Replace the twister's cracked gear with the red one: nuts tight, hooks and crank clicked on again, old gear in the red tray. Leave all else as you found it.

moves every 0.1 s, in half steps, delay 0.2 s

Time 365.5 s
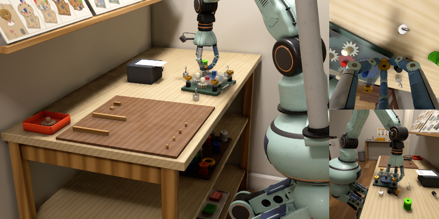C521 R543618695500600500559500580024t500480646i517511646m482509646e571505630

R500500500502608501500i489492495m514492493
R500500500503608499500
R498500499500610500500
R499500502500610500500
R499500502500608500500
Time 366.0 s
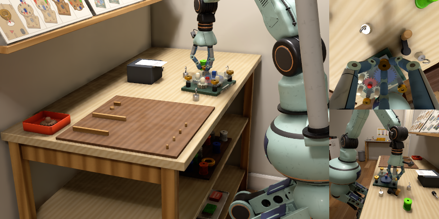C521 R543618695500600500599500489024t500480646i518510646m483510646e571505630

R500500500500602500500
R500500500500564500500t500510496i487493493m512491493
hold
Rt500509496i489494494m510492494
R500500500500500500500t500507497i491496496m508493495
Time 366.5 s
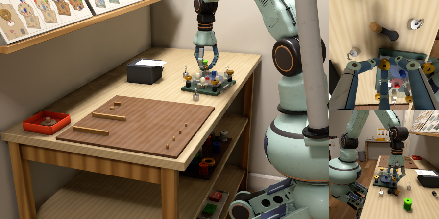C521 R543618695500600500561500421024t500480646i518510646m483510646e571505630

hold
Rt500505498i493497497m506495497
Rt500502499i498499499m503498499
R500500500500496500500t500499500i501500500m499501500
R500500500500486500500t500497500i503501500m498502500
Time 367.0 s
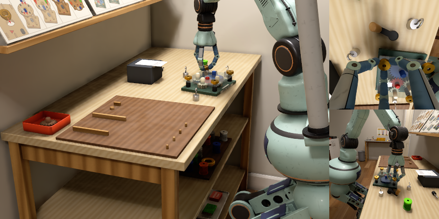C521 R543618695500600500561500421025t500480646i518510646m482509646e571505630

R500500500500470500500t500496500i504502500m496502500
R500500500500436500500m497502500
R500500500500404500500t500497500i502501500m497502500
R500500500500390500500
R500500500500390500500
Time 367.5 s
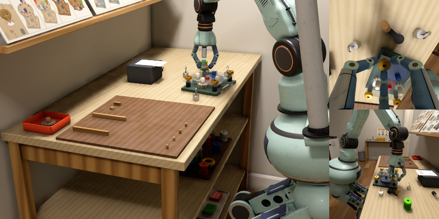C521 R543618695500600500586500449034t500475646i522513646m479512646e571505630

R500500500500386500500
R500500500500388500500i500501500
R500500500500386500500
R500500500500386500500
R500500500498386499500
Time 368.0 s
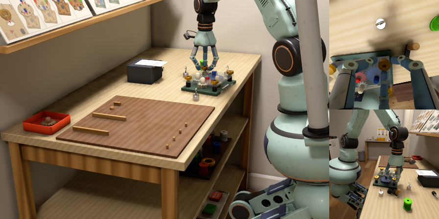C521 R543618695500600500587500550036t500474646i522513646m477513646e571505630

R500500500498388499500
R500500500500388500500
R500500500500388500500
R500500500500386500500
R500500500500388500500
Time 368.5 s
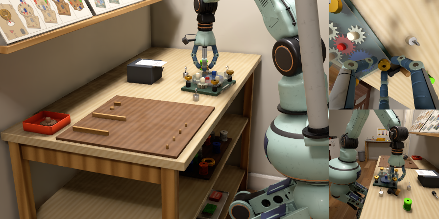C521 R543618695500600500496500600036t500474646i522513646m477513646e571505630

R500500500498386499500
R500500500498388499500
R499500502500386500500
R500500500500388500500
R500500500500388500500
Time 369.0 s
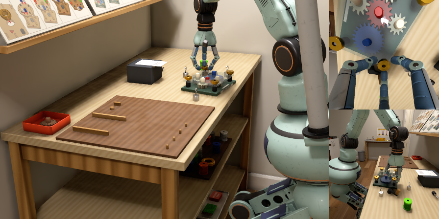C521 R543618695500600500410500544036t500474646i522513646m477513646e571505630

R500500500500390500500
R500500500500390500500
R500500500500388500500
R500500500500388500500
R500500500500390500500
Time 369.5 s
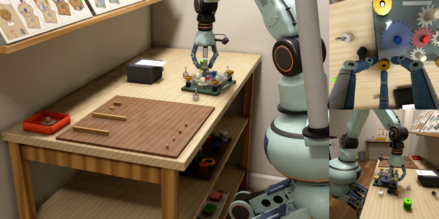C521 R543618695500600500419500441036t500474646i522513646m477513646e571505630

R500500500500388500500
R500500500500396500500
R500500500500434500500
R500500500500480500500
hold
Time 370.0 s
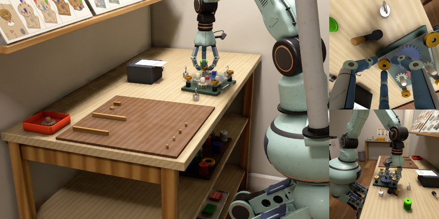C521 R543618695500600500505500400036t500474646i522513646m477513646e571505630

R500500500500500500500
Rt500504500i496497500m504498500
hold
R500500500500502500500t500504500
R500500500500504500500t500504500i496498500m504498500
R500500500500504500500t500504500i501500500m504498500
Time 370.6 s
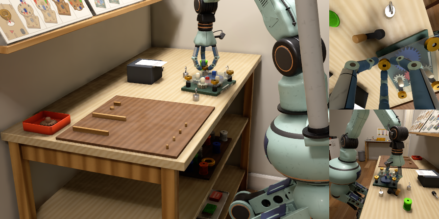C521 R543618695500600500509500400030t500477646i520511646m480511646e571505630

R500500500500512500500t500499500m504498500
R500500500500528500500t500503499i495497498m503498498
R500500500501562498500t500507497i489494496m507495496
R500500500501596498500t500507497i490495496m506495496
R500500500500612500500t500507497i490495496m507494496
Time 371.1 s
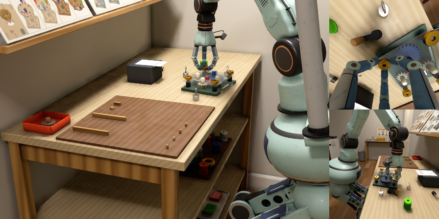C521 R543618695500600500491500400027t500479647i519510647m483511647e571505630

R500500500500612500500t500508496i489495495m509494495
R500500500500614500500t500509496i488494494m510493495
R500500500500612500500t500510496i487493494m511493494
R500500500500612500500t500511496m512493494
R500500500500614500500i487493494
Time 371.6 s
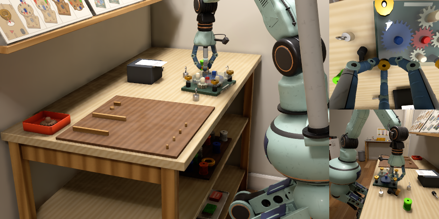C521 R543618695500600500409500458025t500479646i518510646m483510646e571505631

R500500500502614501500
R500500500502614501500t500511495
R498500499500612500500
R498500499500612500500
R500500500500612500500
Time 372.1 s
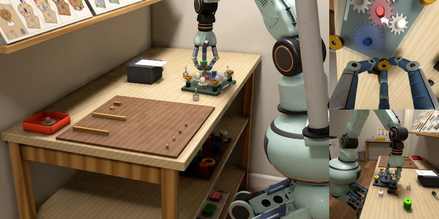C521 R543618695500600500420500561024t500480646i518510646m483510646e571505630

R500500500500612500500
R498500499500610500500
R498500499502612501500
R500500500502614501500
R500500500500614500500
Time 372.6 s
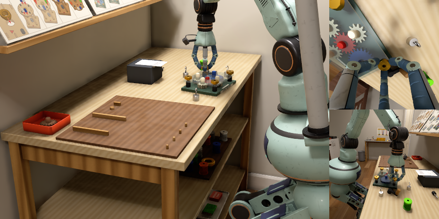C521 R543618695500600500515500599024t500480646i517511646m483510646e571505631

R499500502500612500500
R500500500500610500500
R500500500502612501500
R500500500500612500500
R500500500500612500500
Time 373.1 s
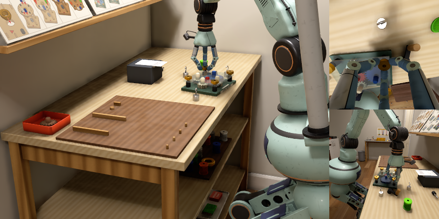C521 R543618695500600500594500533024t500480646i517511646m483510646e571505631

R500500500500614500500
R500500500500614500500
R500500500500606500500
R500500500501566498500
R500500500501524498500i488492494m512491494
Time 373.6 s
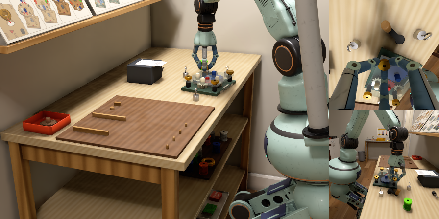C521 R543618695500600500575500434024t500480646i517511646m483510646e571505631

hold
hold
R500500500500498500500t500508497i491494496m510494496
R500500500500494500500t500503499i497498499m503498499
R500500500500486500500t500499500i501500500m499501500
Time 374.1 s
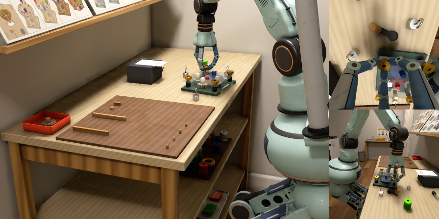C521 R543618695500600500561500421024t500480646i517510646m483510646e571505631

R500500500500470500500t500497500i503501500m497502500
R500500500500436500500t500496500i504502500m497502500
R500500500500404500500
R500500500500392500500t500498500m498501500
R500500500500388500500t500498500m498501500
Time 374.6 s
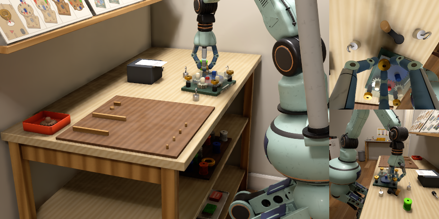C521 R543618695500600500586500448032t500476646i521512646m479511646e571505630

R500500500498388499500i501500500
R500500500498388499500m499501500
R500500500499388502500
R500500500499388502500
R500500500500386500500
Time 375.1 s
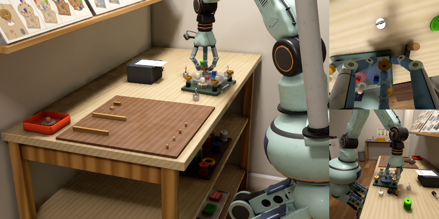C521 R543618695500600500587500550036t500474646i522513647m477513647e571505630

R500500500500388500500
R500500500500388500500
R500500500500388500500
R500500500498388499500
R500500500498388499500
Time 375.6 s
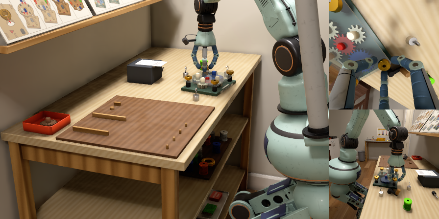C521 R543618695500600500496500600036t500474646i523513647m477513647e571505630

R499500502500386500500
R500500500500386500500
R500500500500386500500
R500500500500388500500
R500500500500390500500
